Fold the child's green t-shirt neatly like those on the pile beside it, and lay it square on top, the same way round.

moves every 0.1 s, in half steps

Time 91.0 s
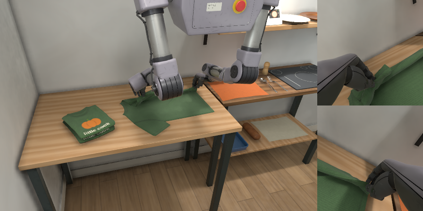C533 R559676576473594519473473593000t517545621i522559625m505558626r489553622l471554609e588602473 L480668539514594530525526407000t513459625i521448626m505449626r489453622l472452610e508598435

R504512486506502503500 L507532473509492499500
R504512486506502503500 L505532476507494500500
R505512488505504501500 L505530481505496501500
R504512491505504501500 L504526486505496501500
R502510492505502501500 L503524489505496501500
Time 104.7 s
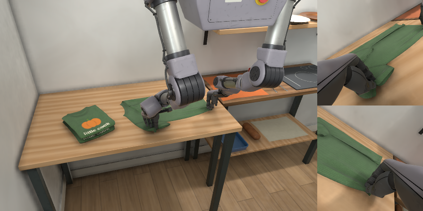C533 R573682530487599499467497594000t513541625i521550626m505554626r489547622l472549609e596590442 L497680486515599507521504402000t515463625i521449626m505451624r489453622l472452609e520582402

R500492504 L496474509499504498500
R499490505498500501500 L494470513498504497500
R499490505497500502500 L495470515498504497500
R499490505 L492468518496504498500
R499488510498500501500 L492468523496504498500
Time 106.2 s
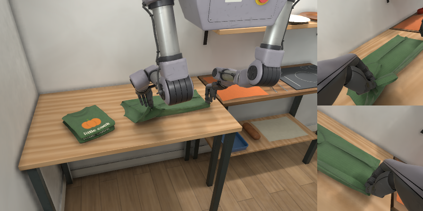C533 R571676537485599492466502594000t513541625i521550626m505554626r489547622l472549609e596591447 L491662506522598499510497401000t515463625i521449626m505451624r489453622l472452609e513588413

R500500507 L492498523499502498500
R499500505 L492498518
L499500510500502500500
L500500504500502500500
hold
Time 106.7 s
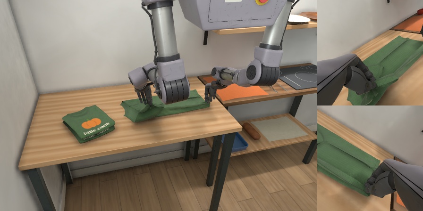C533 R571676538485598491466504594000t513541625i521550626m505554626r489547622l472549609e595591448 L490661509523597499508497400000t515463625i521449626m505451624r489453622l472452609e511590416

R498500501
hold
hold
hold
R501500502
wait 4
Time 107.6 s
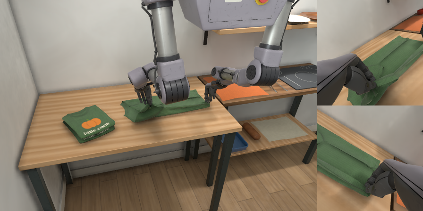C533 R571676538485598491466503594000t513541625i521550626m505554626r489547622l472549609e595591449 L490661510523597498508497400000t515463625i521449626m505451624r489453622l472452609e511590416

R499500503 L499500505
R499500505 L496500514
R498500508 L494498522500502500500
R498500508 L492500526
R498502508 L491502528499502503500
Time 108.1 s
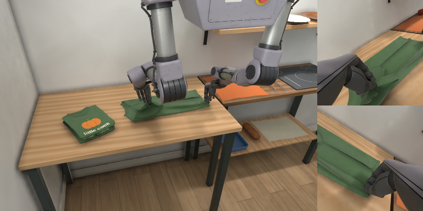C533 R570676540485598491466504594000t513541625i521550626m505554626r489547622l472549609e595592450 L488661514522597498507497400000t515463625i521449626m505451624r489453622l472452609e510591420

R497502511 L490504531
R497502511 L491506536499502503500
R496502514 L491508536498504501500
R495502512 L490510538
R498504513 L488514539501502502500
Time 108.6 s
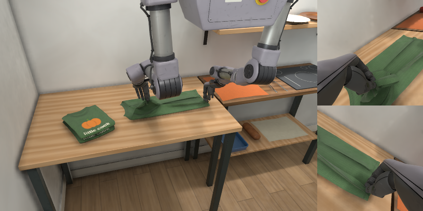C533 R570677543485598491466504594000t513541625i521550626m505554626r489547622l472549609e595592453 L486663523521598497505496400000t515463625i521449626m505451624r489453622l472452609e507593429

R497504511 L489518537501502502500
R497504511 L490520534499504503500
R495504512 L491522533
R497506511 L490524531499504503500
R499508510 L493526527
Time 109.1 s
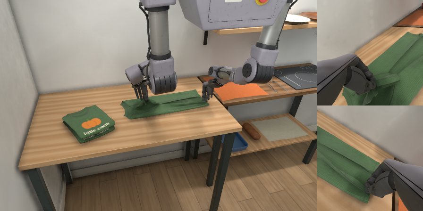C533 R569678545485598491466504594000t513541625i521550626m505554626r489547622l472549609e594593456 L483669532519598496502495400000t515462624i521449626m505451624r489453622l472452609e503594439

R499508510 L492526523499502503500
R497508511 L495526519
R498508508 L496524516501502502500
R499508505 L495522512501502502500
R499506505 L498522508498502501500
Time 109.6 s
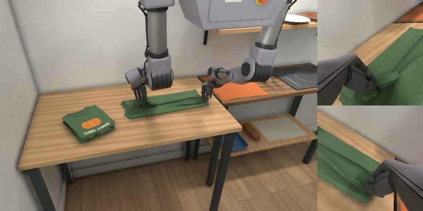C533 R568680548485598491466503594000t513541625i521550626m505554626r489547622l472549609e594593459 L482676536518598495501495400000t515462624i521449626m505451624r489453622l472452609e500594446

R499506505 L498518508498502501500
L499514505
R501502502 L499508503
hold
R500502500 L500500500
hold
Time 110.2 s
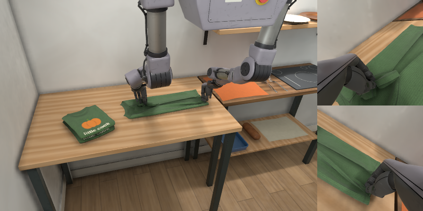C533 R568681548485598491466503594000t513541625i521550626m505554626r489547622l472549609e594593460 L482678537517598495500494400000t515462624i521449626m505451624r489453622l472452609e499594449

hold
hold
R500500500501500502500t506531485i499482492 L499500503503500501500t504469486i498520491m500505497l500499500
R499500503504500502500t504519491i499492496m500498497r499507501l499507501 L499502503504500500500t502481492i499509496m500498499r499493501l499493501
R499500503505500501500t503496498i501509500m500509499r498520502l497516502 L499502503505500501500t501502498i501490501m500489500r498480502l497484501
R499502503505500501500t502481500i502518500m500512499r498520500l496519501 L499502503507500500500t500514500i502480501m500478502r498480500l496479500
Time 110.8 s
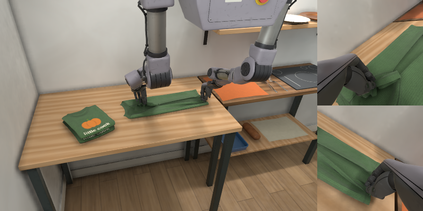C533 R568681549484599494466501594000t513541623i521554625m505559624r488559623l469559610e594593460 L481678537517599498500498400001t515462623i521448626m505445624r488441623l470442610e499594448

R499502503507500500500t503479501i502520500m500514501l496518500 L499502505509500499500t501517500i502478499m500481501r499487499l497485500
R499502505508500502500i501515500m500511501r499507499l498510499 L498502504509500499500i502484498m500488501r499493498l499494499
R499502505508500502500t500494500i501506500m500506501r500505500 L498502504510500501500t500506500i501493498m500496500r500495499l499496499
R500500507508500502500 L499502505510500501500
R499500505508500502500 L499502505510500501500
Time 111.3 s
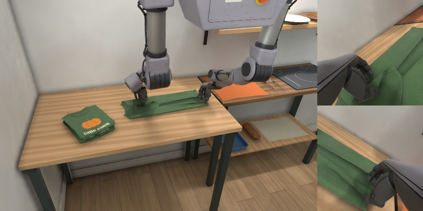C533 R568681550483598500466494594035t515522624i523572626m505571625r487571622l467572610e594593460 L481679539517598506500506400035t515478624i523428625m505429625r487429621l467429609e499594447

R499500505508500502500 L499502505510500501500i500501500
R499502505508500502500 L498504504508500502500
R500502504508500502500 L498504504507500500500
L499502503507500500500
R499500503505500501500 L499500503
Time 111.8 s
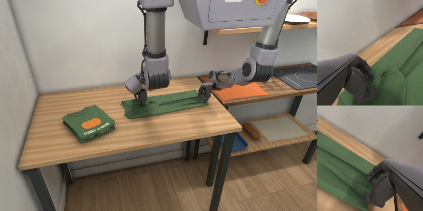C533 R567681552481598506466487593035t515522624i523572626m505572626r487571622l467572610e595593460 L480680540515598513500513401034t515478624i523429625m505429625r487429621l467428609e498594447

R497500506 L500500507
R495500512 L497500515502500499500
R493500520 L495500519
R494500522 L494500522
R495498524 L493498525
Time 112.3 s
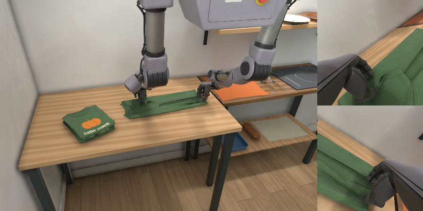C533 R566681556481598508466486593035t515522624i523572626m505571626r487571622l467572610e594594463 L480680545516598514500514401034t515478624i523429625m505429625r487429621l467428609e497594450

R494498526t500501500 L494498529
R490496531 L491498533
R491494536 L489498537
R492492530 L488494539
R494490522498500501500 L489492541
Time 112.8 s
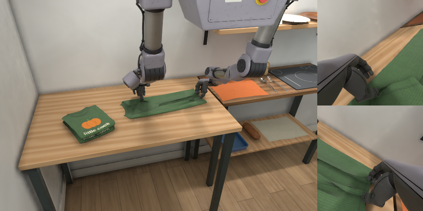C533 R564680563480598508466486593034t515523624i523572626m505572626r487571622l467572610e593594470 L477679554516598514500514401034t515478624i523429625m505429625r487429621l467428609e494592459

R498486513496496500500 L493492532
R500482507496494500500 L494490522497500499500
R502478503496492500500 L496484509496500498500
R501474502497492502500 L496478505496500498500
R502468503497494502500 L497474502495500496500
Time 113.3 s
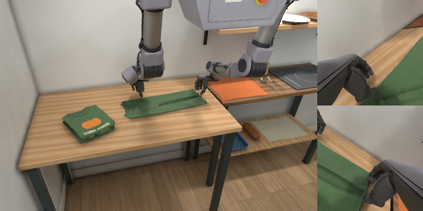C533 R564674565479598503461489591034t515523624i523572626m505572626r487571622l467572610e594594471 L476675558517598512500512401034t515478624i523429625m505429625r487429621l467428609e493591463

R503466501494494501500 L498468504495502496500
R501464502494494501500 L495464503496502498500
R502466503496494500500 L497464502496500498500
R503468501498494501500 L498466501496500498500
R503470501498496501500 L497468499496500498500
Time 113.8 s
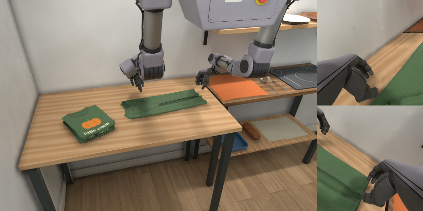C533 R565666565479598499457492590034t515523624i523572626m505572626r487571622l467572610e596594469 L475666558520598508499508400034t515478624i523429625m505429625r487429621l467428609e493592461

R503474501497496502500 L497472499
R501478502 L496476500497500499500
R501486502 L498486501
hold
hold
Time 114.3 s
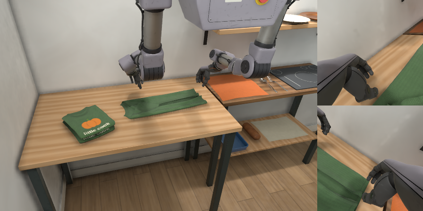C533 R565662565478598497456493589034t515523624i523572626m505572626r487571622l467572610e597594469 L475662558520598506500507400034t515478624i523429625m505429625r487429621l467428609e493592460

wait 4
L499500503
hold
hold
hold
B500500499
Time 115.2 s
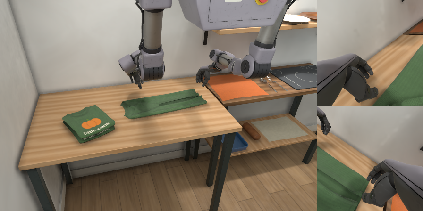C533 R565662565478597497456493589034t515523624i523572626m505572626r487571622l467572610e597594469 L475662558520598506500507400034t515478624i523429625m505429625r487429621l467428609e493592461

B496502491
B489505475
B480508457
B473511443
B468513433
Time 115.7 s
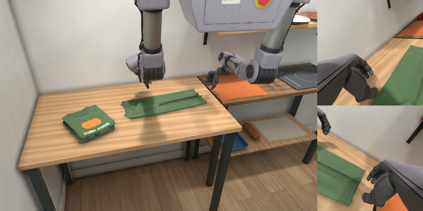C533 R579662553478597500468493594034t515523624i523572626m505572626r487571622l467572610e598594457 L489662559521598504486507401034t515478624i523429625m505429625r487429621l467428609e494592459

B468514431
B469514434
B472513439
B478510452
B486506469
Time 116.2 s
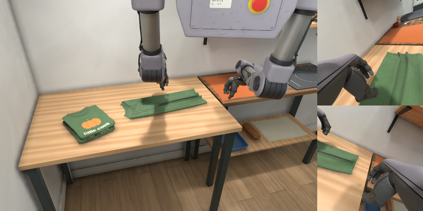C533 R598662530478597505488493599034t515523624i523572626m505572626r487571622l467572610e596594430 L511662554521598499466506406034t515478624i523429625m505429625r487429621l467428609e495592456

hold
hold
hold
hold
hold
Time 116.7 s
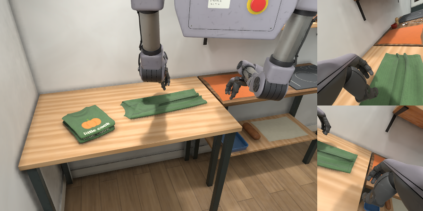C533 R599662529478597505489493599034t515523624i523572626m505572626r487571622l467572610e595594428 L512662554521598499465507406034t515478624i523429625m505429625r487429621l467428609e495592456

hold
Lt500501500i500499500m500499500r500499500l500499500
R497496502500494500500t500498500i500502500m500502500r500502500l500502500 L504496502500502500500i500498500m500498500r500498500l500498500
R491492505500488500500 L509492504500506500500m500498500
R489486509502484499500t500498500 L514486508501508502500
R487486510502480499500 L514486508501508502500
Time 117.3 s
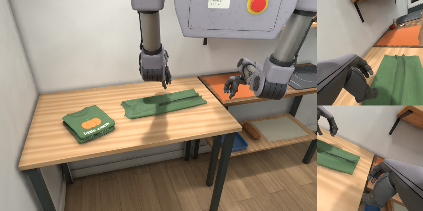C533 R597660530478598504481492598037t515521624i523573626m505573626r487573622l466574610e596594429 L513660555521598499461507408037t515479624i523427625m505427625r487427621l466426609e496592457

R484484509500478500500 L517484509501510502500
R484482512500474500500 L519482510501510502500
R482480513502472499500 L520480511499512503500
R480480514502470499500 L523480512499512503500
R477478513501470502500 L524478514501514502500
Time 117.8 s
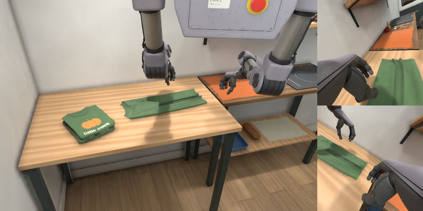C533 R592655533479598499457491590038t515521624i523573626m505573626r487573622l466574610e597594435 L519655558518598497452506412037t515479624i523427625m505427625r487427621l466426609e498590461

R477476513501468502500 L524476514501514502500
R477476513502464499500 L526474513501516502500
R475474517502464499500 L526474513499516503500
R473472518502462499500 L528474516499516503500
R472472516500462500500 L528474516501516502500
